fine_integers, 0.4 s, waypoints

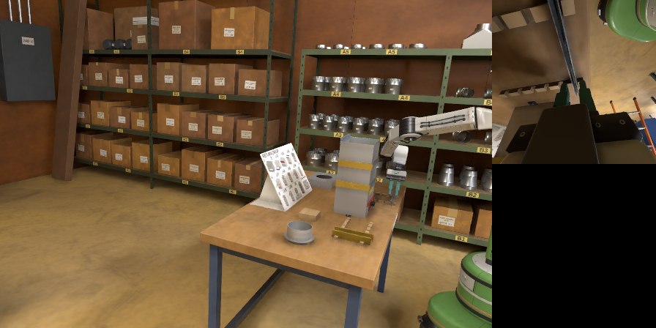R 226 -488 56, 31 15 -94, -43 90 0, 22. Base. Camera 1964 495 604, -59 -78 -22, -80 60 4
22561,-48824,5642,-6226,27264,1082,2176,0,0,0

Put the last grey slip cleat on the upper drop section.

22520,-48743,2613,-6233,27321,1068,2175,39,30,-4
